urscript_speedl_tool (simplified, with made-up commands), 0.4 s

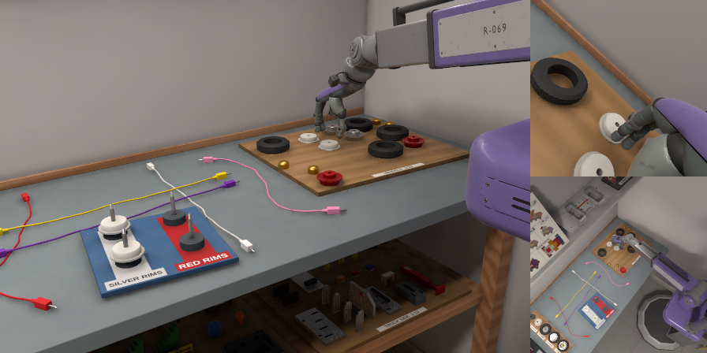R 146 391 1277, 0 100 0, -56 0 83, 56, tips 15 12 122, 24 82 123, 6 83 123, -8 31 79, -18 32 70. Base. Camera 447, -1 37 93, 100 3 0

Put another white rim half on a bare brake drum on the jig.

speedl(in_tool([0.002, -0.003, 0.047, 0.00, 0.00, 0.00]), a=5)
rq_move(104)
set_thumb([0.000, 0.002, 0.000])
set_index([0.000, 0.000, 0.000])
set_middle([0.000, 0.000, 0.000])
set_ring([0.000, 0.000, 0.000])
set_little([0.000, 0.000, 0.000])
set_base([0.000, 0.000, 0.000])
